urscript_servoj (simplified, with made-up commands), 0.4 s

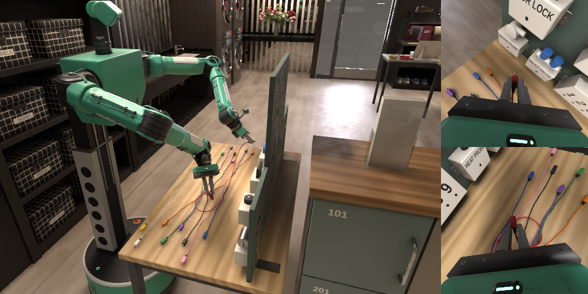R joints 80 12 -124 90 -126 87 -33, 588 -133 885, 37 -53 -77, -81 -58 1, 13. L joints 86 38 -118 97 39 -71 114, 681 287 963, 54 36 -76, 56 -83 0, 13. Torso joints 781. Base. Camera 955 -1148 1649, -27 85 -45, 96 29 -1
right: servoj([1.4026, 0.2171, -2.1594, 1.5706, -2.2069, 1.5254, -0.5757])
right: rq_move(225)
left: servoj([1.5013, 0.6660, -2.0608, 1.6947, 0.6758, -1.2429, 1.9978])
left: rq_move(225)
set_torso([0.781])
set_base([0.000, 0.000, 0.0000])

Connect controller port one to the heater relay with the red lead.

right: servoj([1.4033, 0.0513, -2.1627, 1.4175, -2.2609, 1.3896, -0.8107])
right: rq_move(255)
left: servoj([1.5627, 0.7811, -2.0802, 1.8044, 0.6306, -1.1244, 1.8366])
left: rq_move(255)
